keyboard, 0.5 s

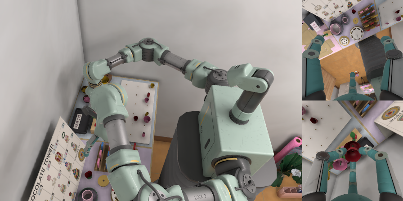R -156 1061 794, 0 100 0, -99 0 -16, 35, tips 0 -25 147, 23 13 147, -21 13 147. L -49 771 418, 0 100 0, 4 0 100, 142, tips 0 82 147, 71 -41 147, -71 -41 147. Base. Camera 1291, 9 78 62, 99 -11 0

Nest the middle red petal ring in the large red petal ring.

R> f16 e1 x15
